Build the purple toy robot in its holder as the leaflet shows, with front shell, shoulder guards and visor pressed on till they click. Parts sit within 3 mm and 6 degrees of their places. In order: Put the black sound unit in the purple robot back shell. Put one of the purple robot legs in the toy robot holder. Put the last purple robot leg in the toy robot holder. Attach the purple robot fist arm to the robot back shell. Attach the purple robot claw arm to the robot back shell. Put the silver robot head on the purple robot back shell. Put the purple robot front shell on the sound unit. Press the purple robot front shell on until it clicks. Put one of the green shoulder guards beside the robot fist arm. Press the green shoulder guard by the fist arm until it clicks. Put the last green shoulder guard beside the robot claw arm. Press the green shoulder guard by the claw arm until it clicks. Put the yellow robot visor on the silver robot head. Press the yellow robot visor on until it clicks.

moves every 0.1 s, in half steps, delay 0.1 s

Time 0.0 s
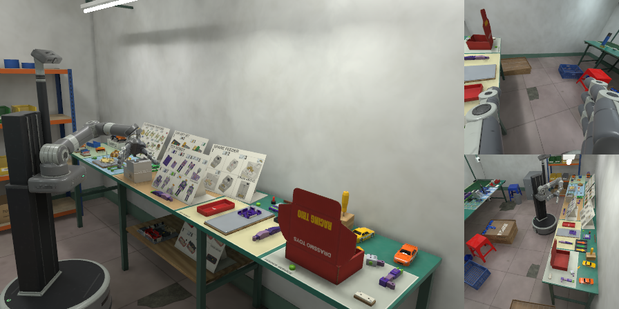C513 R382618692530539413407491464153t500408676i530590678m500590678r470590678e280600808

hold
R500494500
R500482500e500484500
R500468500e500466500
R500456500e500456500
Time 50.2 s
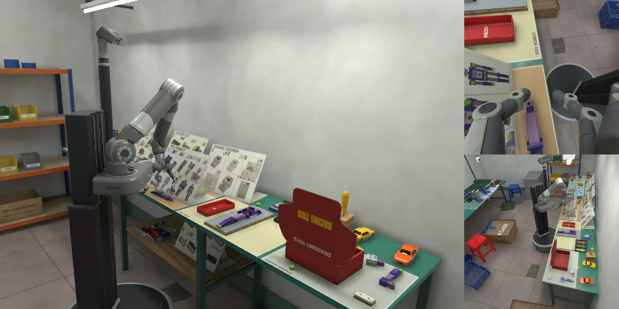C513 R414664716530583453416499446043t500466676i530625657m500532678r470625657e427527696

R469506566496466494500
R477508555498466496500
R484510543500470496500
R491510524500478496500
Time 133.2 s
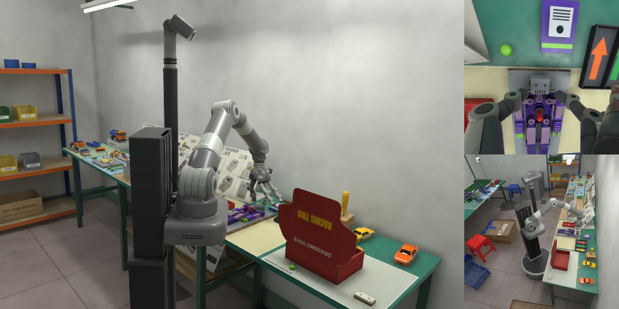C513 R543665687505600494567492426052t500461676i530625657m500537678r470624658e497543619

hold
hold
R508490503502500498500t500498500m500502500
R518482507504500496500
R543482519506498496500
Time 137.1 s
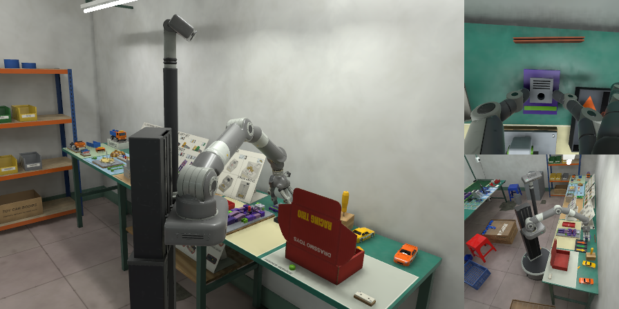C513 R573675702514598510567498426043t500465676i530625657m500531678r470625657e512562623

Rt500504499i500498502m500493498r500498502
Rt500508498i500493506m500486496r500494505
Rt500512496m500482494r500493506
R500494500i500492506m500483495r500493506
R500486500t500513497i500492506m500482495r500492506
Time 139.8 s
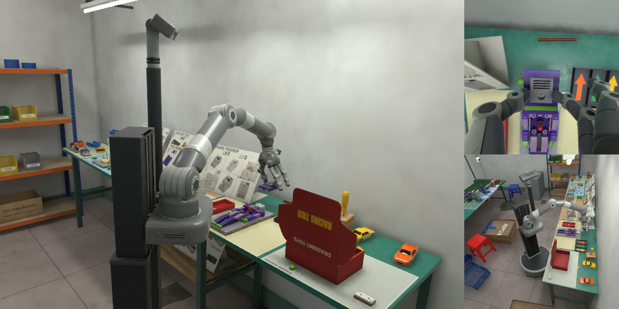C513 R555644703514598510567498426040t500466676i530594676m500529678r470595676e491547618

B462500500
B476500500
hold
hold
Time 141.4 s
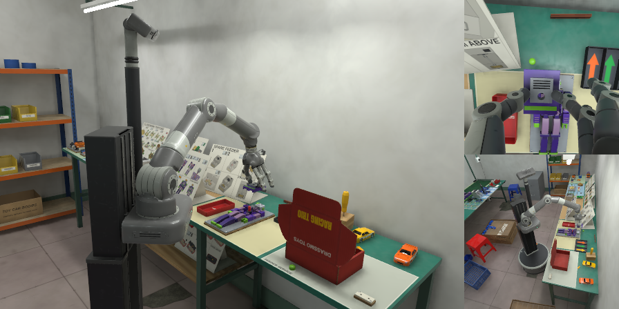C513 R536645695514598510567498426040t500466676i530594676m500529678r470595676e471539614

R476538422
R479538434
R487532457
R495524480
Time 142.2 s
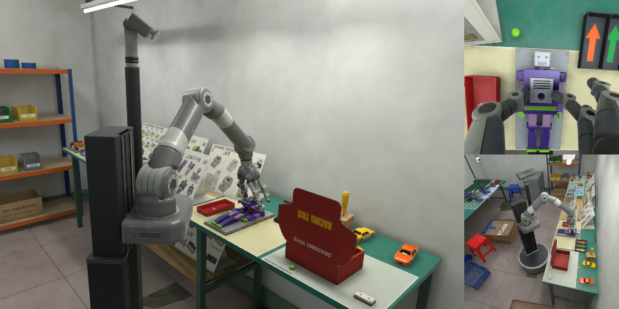C513 R530656675514598510567498426040t500466676i530594676m500529678r470595676e469530607

hold
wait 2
R500502498
R502506498t500514496m500484496r500499500
R500512498
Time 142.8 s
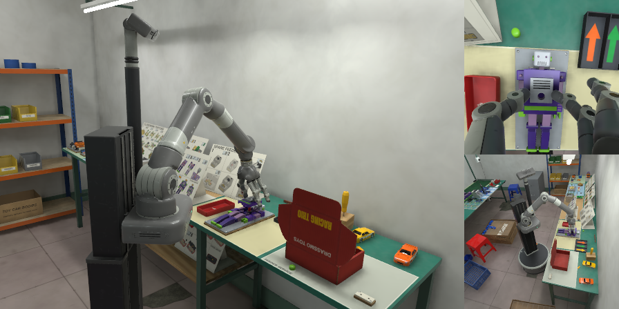C513 R530657675514598510567498426040t500466676i530594676m500529678r470595676e469530607

R500514498
R500514500
R500514500t500512497m500481494
R500514500
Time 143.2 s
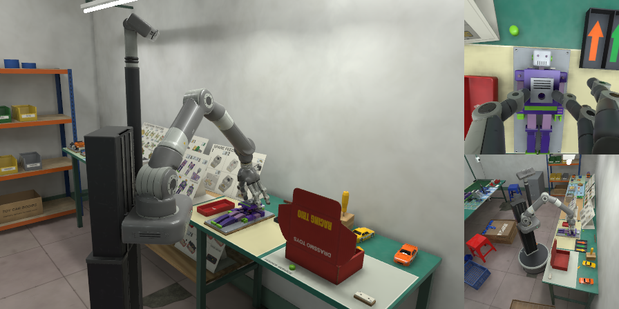C513 R530660675514598510567498426041t500466676i530594676m500530678r470594676e469531608

R500514498
R500516498
R500516500
R500514500
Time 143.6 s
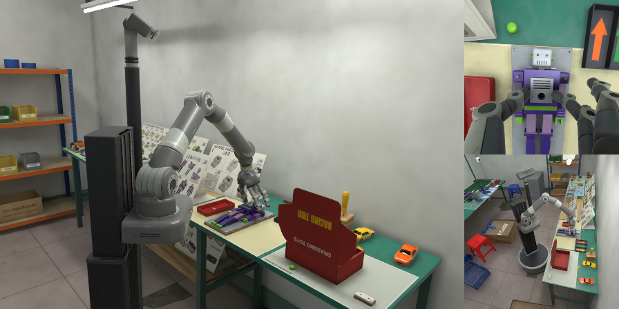C513 R530663675514598510567498426040t500466676i530594676m500529678r470594676e470533609

R500512500
R500512498
R500508500
R500504500
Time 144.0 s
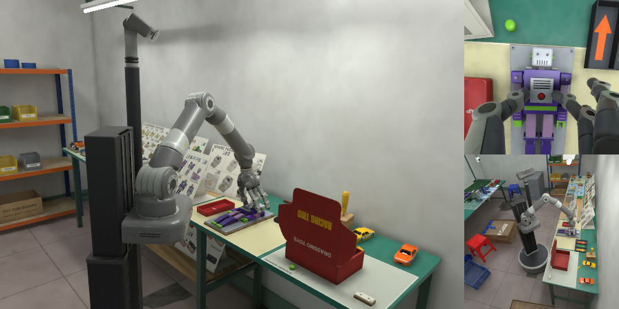C513 R530666675514598510567498426040t500466676i530594676m500529678r470594676e471534610

hold
hold
hold
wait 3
Rt500506499m500491498
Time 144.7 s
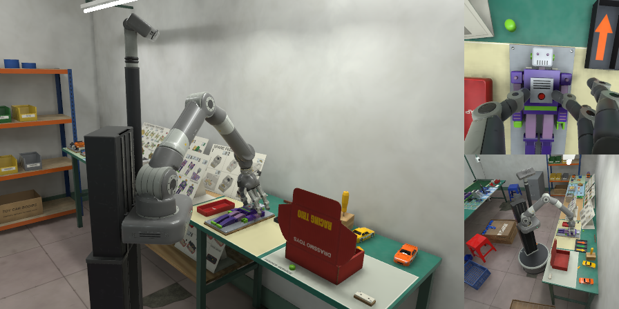C513 R530667675514598510567498426040t500466676i530594676m500529678r470594676e471535611

Rt500501500m500499500
Rt500498500m500502500
Rt500497500m500503500
Rt500496500m500504500
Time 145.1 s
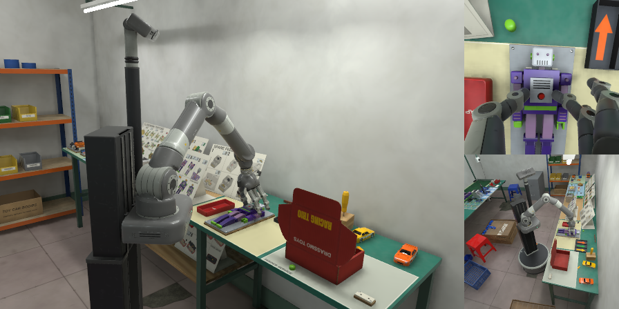C513 R530667675514598510567498426042t500465676i530594676m500530678r470594676e471535611

Rt500494500i500510495m500508500r500510495
Rt500496500i500517491r500520489
Ri500517491
Ri500516489r500515490
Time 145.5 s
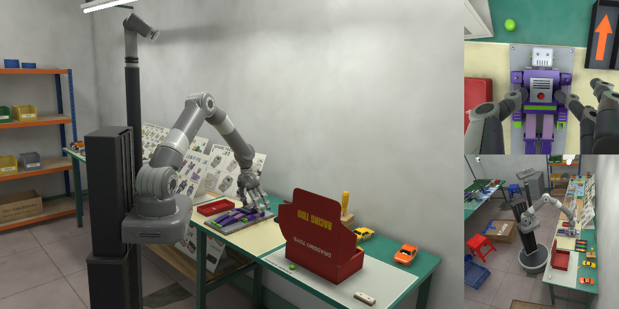C513 R530666675514598510567498426053t500460676i530602672m500537678r470603672e471535611

Ri500514489r500512491
R500498500i500511491r500510492
R500494500r500507494
R500488498i500504497
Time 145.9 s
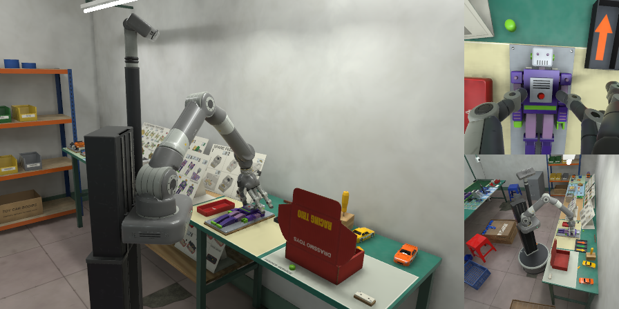C513 R530666675514598510567498426056t500460676i530621660m500539678r470621660e471535611

R500482498
R500484500
Rr500501500
R500498500
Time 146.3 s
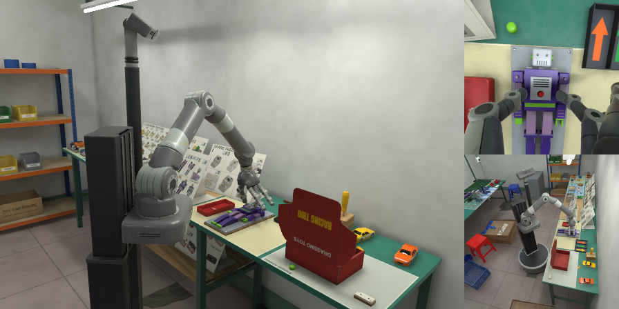C513 R530663675514598510567498426056t500460676i530625657m500539678r470624657e470533610

hold
hold
R498502496t500509500m500491500
R496506494502502500500t500512500m500488500
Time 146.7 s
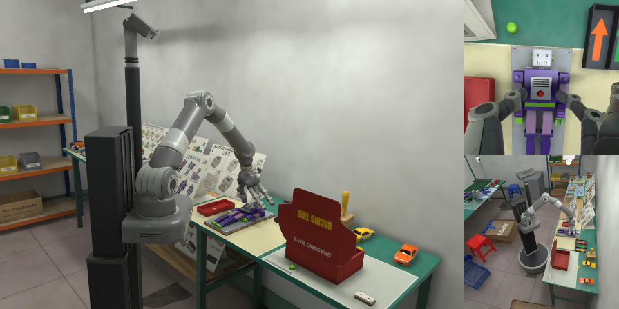C513 R530663675514598510567498426056t500460676i530625657m500539678r470625657e470533609

R496504496t500513500m500488500
Rt500513500m500488500
Rt500504499i500499501m500494499
Rt500513496i500495505m500480493r500497503
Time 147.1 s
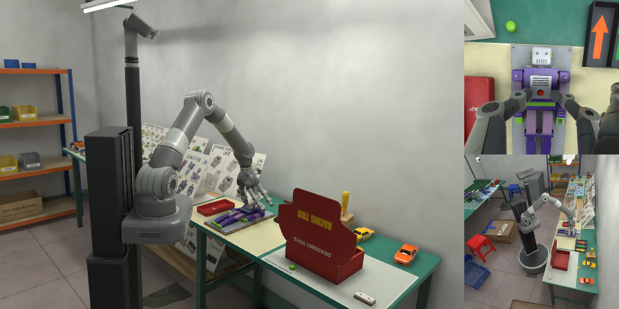C513 R529664674514598511567499425030t500472676i530625657m500526678r470625657e470533609

Rt500502499i500501500m500498499r500499500
Rt500511497i500497502m500486495r500498502
Rt500499502i500502498m500505504r500502498
R500504498t500505499i500499500m500492498r500499501
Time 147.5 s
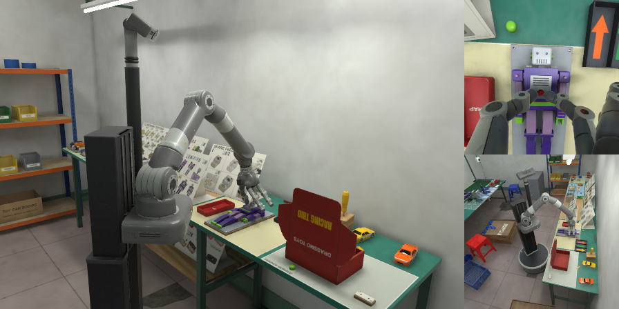C513 R529664674514598511567499426012t500480674i530623659m500515675r470623659e470533609

R500508498498500502500t500496502i500505496m500506503r500501499
R500512500m500505502r500503497
R500514500500500500500
R500520498t500496502i500504496
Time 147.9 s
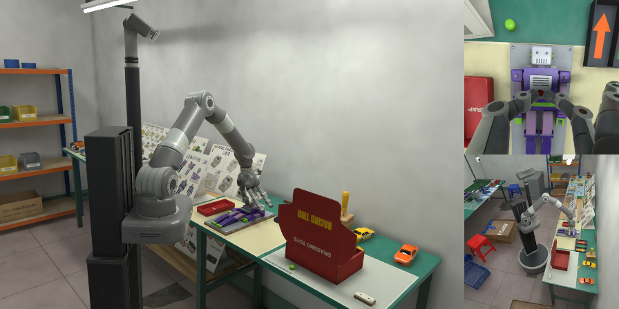C513 R529665674513599510567499426010t500482674i530621660m500515677r470622660e471534610

R500526500t500495503i500503497m500503501
R500530500t500494503i500503497m500504501
R502532500i500504496
Rt500492504m500503502
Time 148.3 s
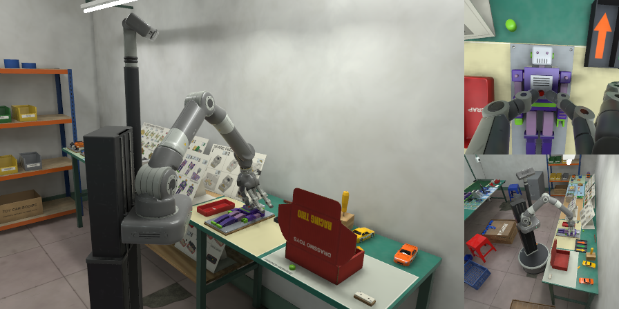C513 R529665674514598511567499426011t500483674i530622660m500517677r470622659e471534610

Rt500491504m500503502
Rt500490504i500503497m500504502
Rt500489505
R502530500t500483505m500510503
R500516498t500474504m500518502
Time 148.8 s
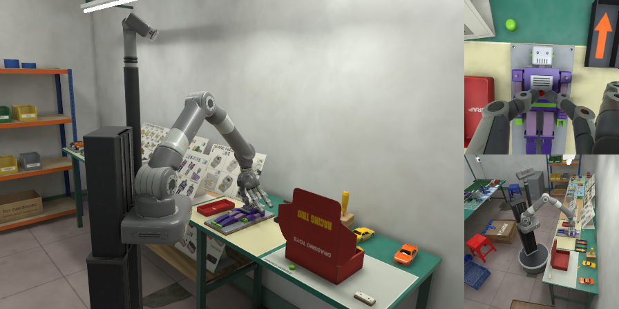C513 R529665674513598511567500426012t500483674i530621660m500518677r470622659e472534610

R500502498t500471504i500503497m500520502
R496494502t500471504m500519502
R496484502t500486501m500502500
R500470500t500505499i500503497m500495499
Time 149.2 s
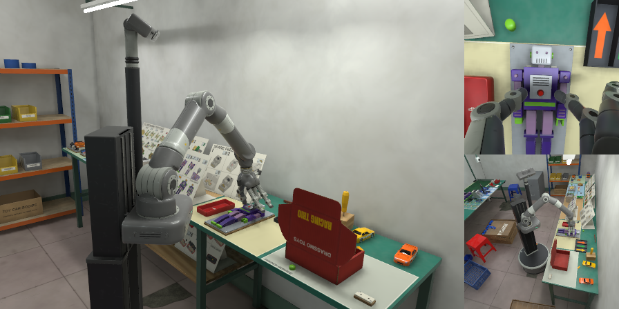C513 R529665674513599510567499426057t500457678i530620661m500537679r470622659e471533609

R500468498t500512498m500493499
R500480500
R500492500t500507499i500503497
R500498500
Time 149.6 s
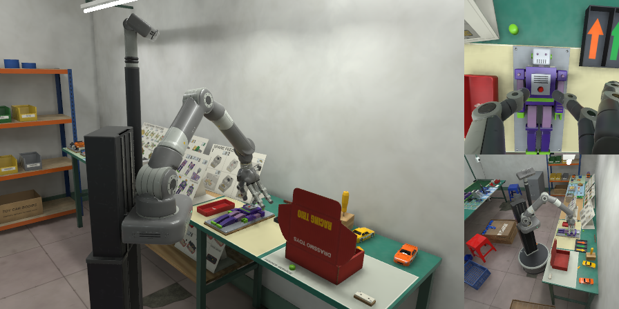C513 R529659674514599510567498426042t500466676i530619662m500531678r470622659e469531608

Ri500503497
Ri500507494
hold
Ri500505496
Rt500492503m500508503
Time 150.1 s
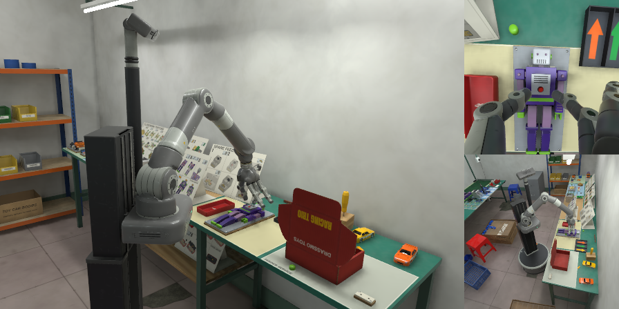C513 R529659674514599510567498426039t500468676i530622660m500530678r470622659e469530608

Rt500472506m500528505
Rt500452504i500501499m500546503
Rt500449498i500502498m500546498
Rt500462494m500535494
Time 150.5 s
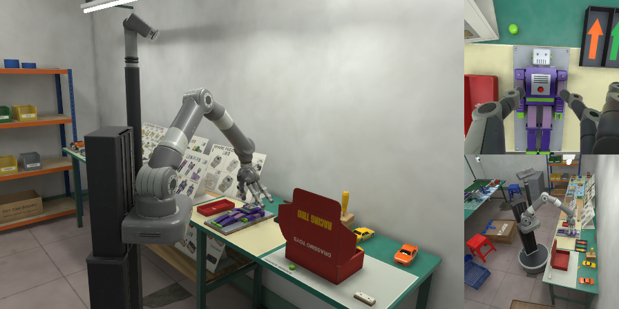C513 R529659674514599510567498426087t500445682i530623659m500556684r470622659e469530608

hold
Rt500490496
Rt500496498m500503499
R500496500t500502499m500496500r500503498
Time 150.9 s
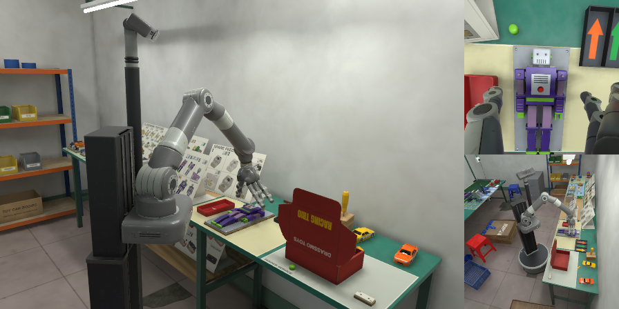C513 R529659674514599510567498426153t500409677i530625657m500589678r470622659e469530608

R500484500500498498500t500511499m500487500
R500470502502494496500
R503466510505484492500t500510499m500489499
R507468519507476488500t500508500m500489500
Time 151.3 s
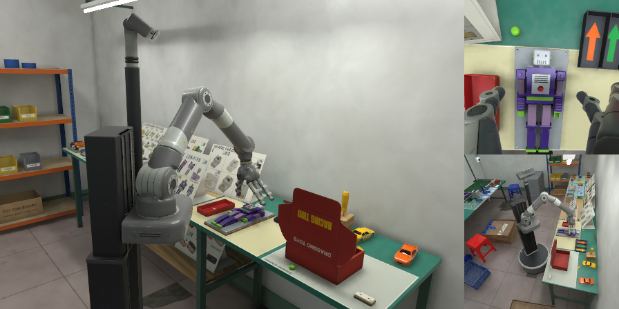C513 R529656675515598511568498427138t500417676i530625657m500579678r470624657e468529606

R510478529507470486500t500508500m500488500
R513488537509468487500t500507500m500487500
R515496543511468487500t500507499m500488500
R519502543513470487500t500507499m500488500
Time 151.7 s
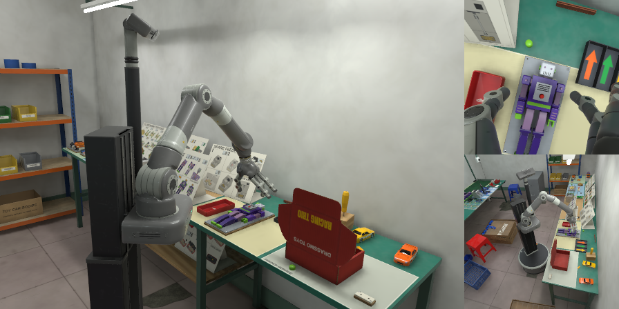C513 R531651681521596521582494443116t500426676i530625657m500565678r470625657e468526604

R519508547513468489500t500508500m500487500
R519512549515468489500t500509500m500488499
R519516549515468489500t500510500m500488493
R518518551517468489500t500510500m500488488
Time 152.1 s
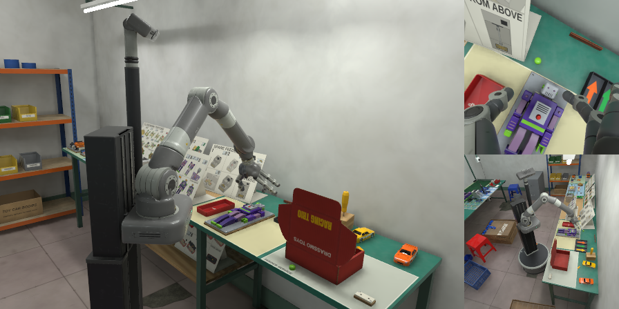C513 R535652692522591534593491464093t500434676i530625657m500550678r470625657e476529603

R520522552517468491500t500510500m500487484
R523524550517468493500t500510500m500489489
R521526548518468495500t500510499m500491494
R519528545520468495500t500512491m500498498
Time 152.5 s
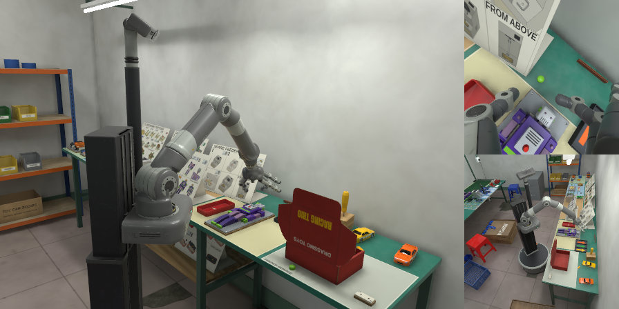C513 R540657704518585549598486487065t500445676i530625657m500533662r470625657e490537601

R519532541520468495500t500512487m500497499
R517538537520468497500t500512484
R516544529518470497500t500511489
R515548521516474499500t500509494
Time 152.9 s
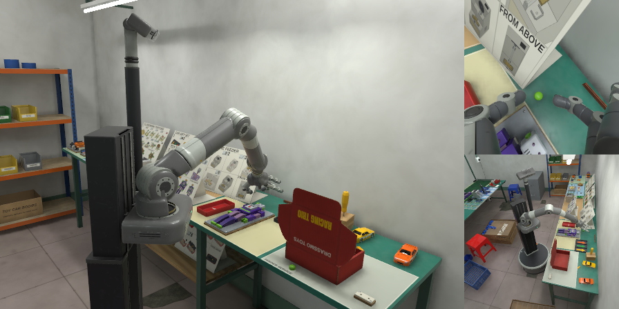C513 R543664714507578563598483510045t500461664i530625657m500529660r470625657e509553595

R507542511512484501500t500502502i500499501m500497499r500500501
R504534502508492501500t500501503i500495504m500487495r500495504
R500518500t500498500i500500499m500500501r500499500
R500508498t500503498i500501499m500503502
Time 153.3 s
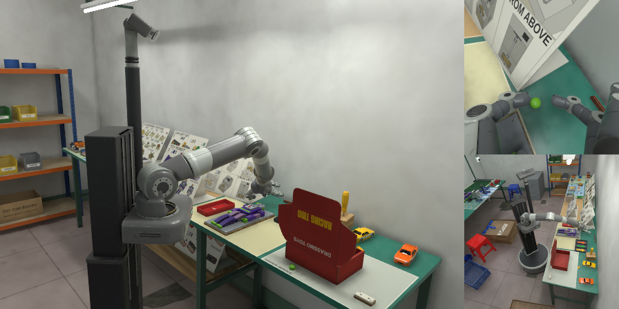C513 R545672717499572569596480522035t500467660i530624658m500525659r470624657e520569590

Rr500503497
Rr500503497
Rm500501500
Rr500503497
hold
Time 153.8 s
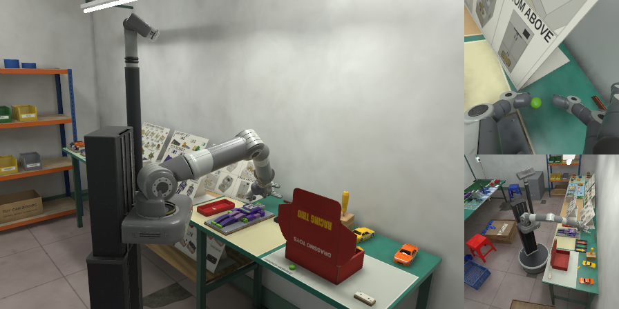C513 R545673717499572570596481522035t500470658i530625657m500528660r470617664e521570589

R498508500
R498516500500500502500
R498522500r500506495
R500522500
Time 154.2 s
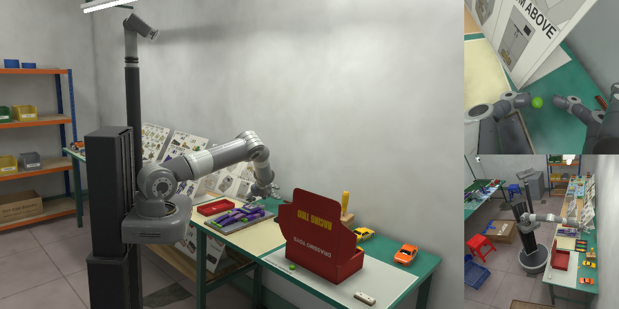C513 R544676717498572569596481522035t500470658i530625657m500528660r470615665e521571590

R498522500
R498524500r500505496
R500520500r500505496
R502512500r500505496
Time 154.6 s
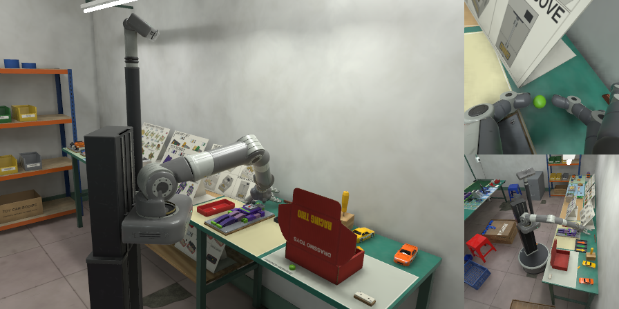C513 R544681717498572569596482522035t500470658i530625657m500528660r470619662e522576590

R500506500r500504496
Rr500503497
hold
hold
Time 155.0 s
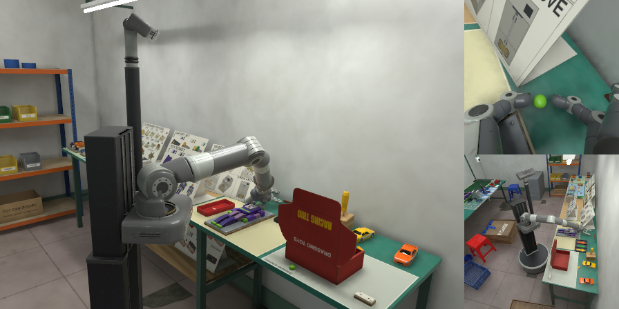C513 R544682717498572569596482522034t500470658i530625657m500528660r470624657e522577591

Rt500505500m500495500
hold
Rm500495500
Rt500503500m500495500
Rt500503500m500495500
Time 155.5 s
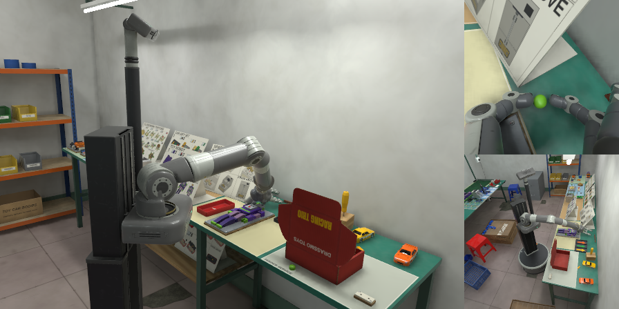C513 R544682717498572569596482522026t500474658i530625657m500523660r470624657e522577591

Rt500503500m500495500
Rt500504500m500495500
Rt500504500m500495500
Rt500499499m500499499
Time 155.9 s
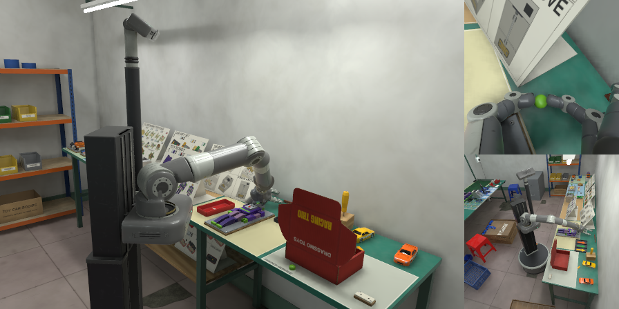C513 R544682717498572569596481522018t500477658i530625657m500518660r470625657e522577591

Rt500501498i500498502m500496497r500498502
Rt500502498i500493506m500493496r500493506
Rt500504498i500493506
R500496498i500492506m500493497r500492506
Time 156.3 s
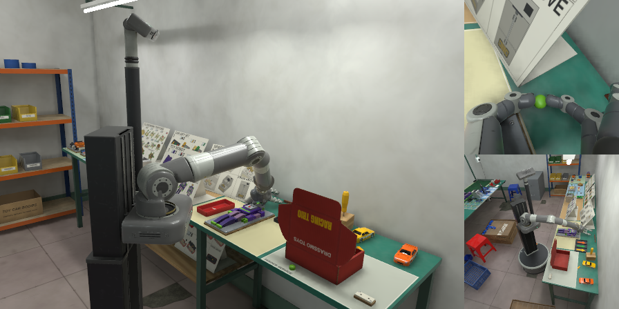C513 R544682717498572569596481522017t500477657i530623659m500517660r470623659e522577591

R500490498t500505498i500492506r500492506
R500486500t500504499i500492506r500492506
R500488500t500502499i500492505m500496498r500492505
R500484500i500493505r500493505
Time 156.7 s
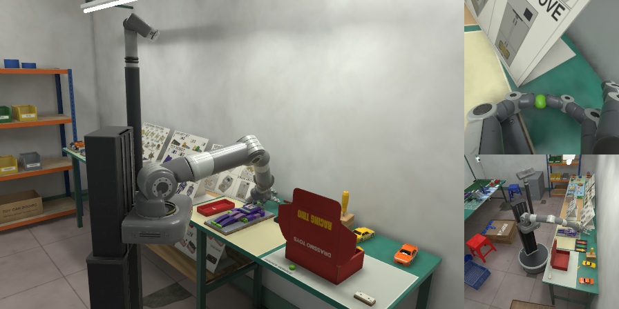C513 R544681717498572570596481522016t500477658i530613666m500517660r470613666e522576590

R500474500i500496503r500496503
R500470500i500497501r500497501
R500476500i500501499r500501499
R500482500
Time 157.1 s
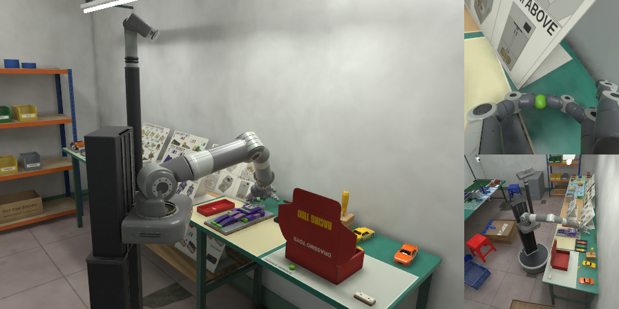C513 R544676717498572570596481522017t500477658i530606671m500517660r470606671e521572590

Ri500501499r500501499
hold
hold
hold
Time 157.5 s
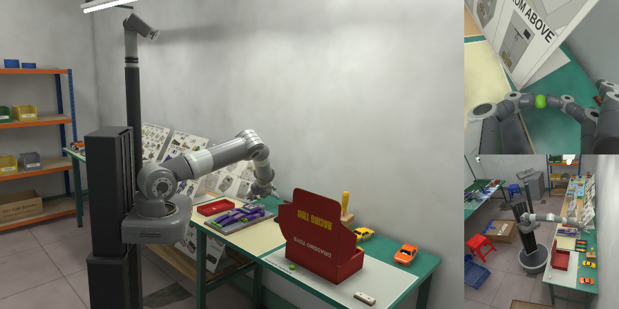C513 R544674717498572569596481522017t500477658i530606670m500517660r470606670e521570590

hold
R500486498
R498470498500502500500
R491450489500510500500
R480440476500518500500
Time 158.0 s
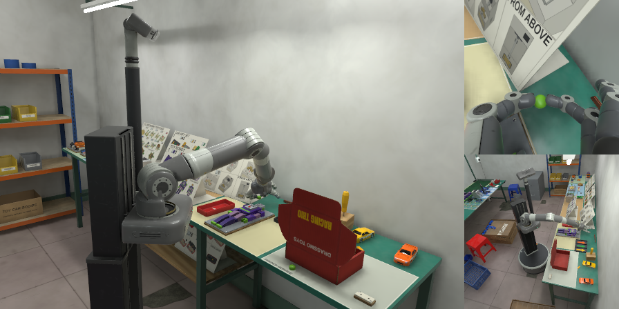C513 R544670717499572570596481521017t500477658i530606670m500517660r470606670e520568589

R469442458500524498500t500503499i500500501m500495497r500500501
R460456443500530500500i500497502m500494497r500497502
R454470437500532500500t500504499i500494504m500493497r500494503
R453482434498532500500m500492496r500494503
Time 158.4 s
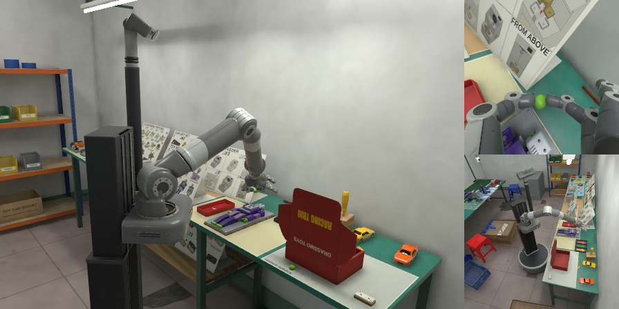C513 R538659708511571569598481503017t500477658i530606671m500517660r470606671e511546587

R456500437498532500500t500505498i500494503r500493503
R462516445498530500500m500491496r500494503
R475534462498524500500i500496502
R485544479498518498500i500496502r500497502
